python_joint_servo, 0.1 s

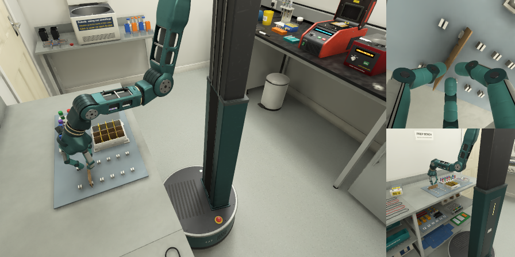R joints -27 12 87 -12 -62 -161, 481 181 74, 0 0 -100, -98 -18 0, 16, tips 0 -16 153, 14 8 152, -14 8 153. Torso joints 837. Base. Camera 238 793 705, -19 -73 -65, -97 25 0
arm.servo_j([-0.471, 0.216, 1.525, -0.216, -1.074, -2.810])
arm.gripper.move(0.016)
arm.move_thumb(0.000, -0.016, 0.153)
arm.move_index(0.014, 0.008, 0.152)
arm.move_middle(-0.014, 0.008, 0.153)
torso.move(0.837)
base.move(0.000, 0.000, 0.000)

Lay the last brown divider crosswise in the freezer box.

arm.servo_j([-0.468, 0.215, 1.469, -0.218, -1.015, -2.796])
arm.move_thumb(0.000, -0.017, 0.153)
arm.move_middle(-0.014, 0.009, 0.153)
